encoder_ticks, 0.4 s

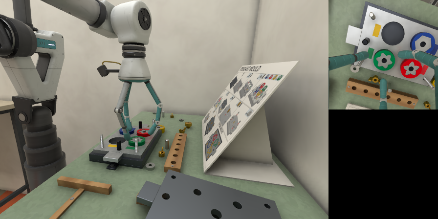R joints 114 47 -107 121 98 -80 -6, 535 -164 888, 0 0 -100, 21 98 0, 67, tips 0 -39 199, 35 20 199, -34 20 199. Torso joints 270. Base. Camera 700 -579 1066, -19 95 -24, 98 20 2
3344,2582,826,3425,3161,1133,1978,67,0,-39,199,35,20,199,-34,20,199,270,0,0,2048

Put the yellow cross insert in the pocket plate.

3368,2580,832,3424,3188,1120,1975,75,0,-45,199,39,23,199,-39,23,199,270,0,0,2048
